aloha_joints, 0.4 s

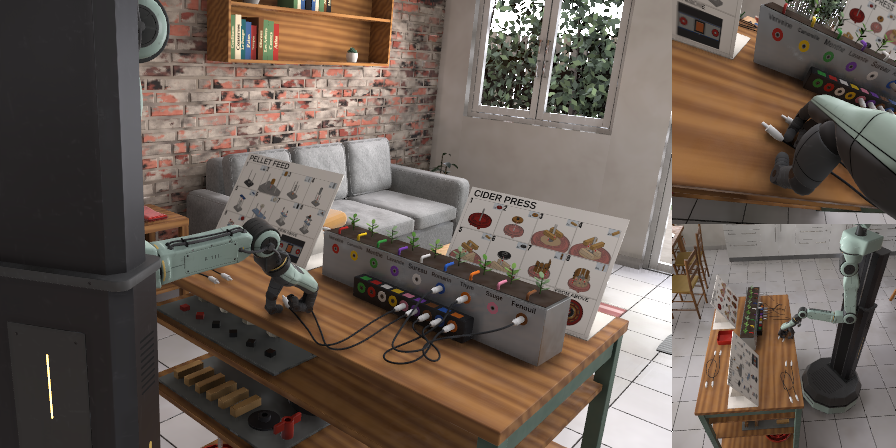R joints 42 -16 111 11 -60 6, 408 -205 849, 14 21 -97, 70 -71 -5, 10, tips 22 34 128, 24 76 129, 8 52 89, -13 48 80. Torso joints 767. Base. Camera -909 -567 1468, 94 18 -28, 20 -98 5
[0.733, -0.282, 1.942, 0.184, -1.050, 0.107, 0.09, 0.022, 0.034, 0.128, 0.024, 0.076, 0.129, 0.008, 0.052, 0.089, -0.013, 0.048, 0.080, 0.767, 0.000, 0.000, 0.000]

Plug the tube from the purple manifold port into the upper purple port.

[0.727, -0.280, 1.949, 0.180, -1.066, 0.115, 0.11, 0.022, 0.034, 0.128, 0.023, 0.082, 0.133, 0.008, 0.052, 0.089, -0.013, 0.048, 0.079, 0.767, 0.000, 0.000, 0.000]
